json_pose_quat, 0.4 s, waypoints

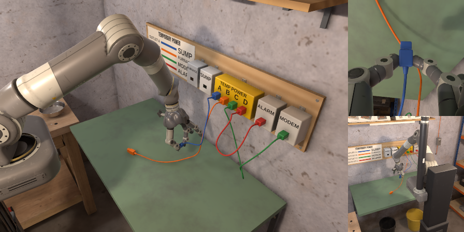R 655 11 119, 7 -23 -97, 97 24 1, 17, tips 0 -22 175, 30 109 169, 0 18 178, -30 108 169. Camera 150 -733 887, 44 70 -57, 84 -54 -1
{"arm": {"position": [0.655, 0.011, 0.119], "rotation": [0.101, 0.614, 0.780, -0.071], "gripper": 0.017, "thumb": [0.000, -0.022, 0.175], "index": [0.030, 0.109, 0.169], "middle": [0.000, 0.018, 0.178], "ring": [-0.030, 0.108, 0.169]}}

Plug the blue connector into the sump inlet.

{"arm": {"position": [0.642, 0.040, 0.160], "rotation": [0.154, 0.705, 0.691, -0.033], "gripper": 0.002, "thumb": [0.000, 0.009, 0.160], "index": [0.030, 0.101, 0.174], "middle": [0.000, -0.028, 0.150], "ring": [-0.030, 0.098, 0.175]}}
